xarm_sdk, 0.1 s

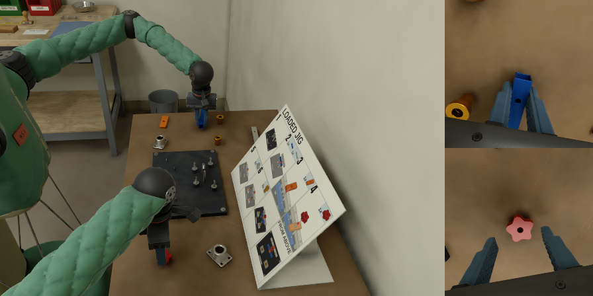R 517 -424 49, 0 0 -100, -5 -100 0, 60. L 721 153 28, 1 0 -100, -96 27 -1, 19. Camera 518 -959 764, 20 77 -61, 97 -22 4
right.set_servo_cartesian([516.8, -423.8, 48.6, -179.8, -0.2, -3.1])
right.set_gripper_position(461)
left.set_servo_cartesian([721.5, 152.8, 27.8, -179.5, 0.1, -105.6])
left.set_gripper_position(149)

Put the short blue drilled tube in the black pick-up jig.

right.set_servo_cartesian([516.6, -423.8, 48.7, -179.7, -0.2, -3.0])
left.set_servo_cartesian([719.2, 142.3, 63.7, -179.7, 0.2, -105.3])
left.set_gripper_position(4)
